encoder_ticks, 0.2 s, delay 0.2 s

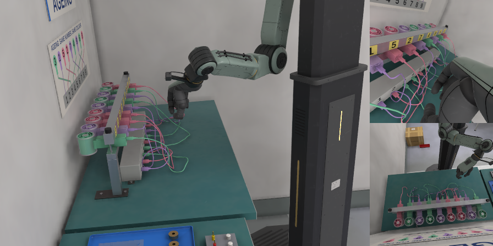R joints -100 8 99 -44 -110 104, 147 457 210, 10 19 -98, 97 -25 5, 12, tips 22 34 129, 23 78 130, 8 52 89, -14 49 80. Torso joints 841. Base. Camera -986 1089 713, 80 -47 -38, -53 -84 -7
905,2141,3177,1553,799,3236,12,22,34,129,23,78,130,8,52,89,-14,49,80,841,0,0,2048

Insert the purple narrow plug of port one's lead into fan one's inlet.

done
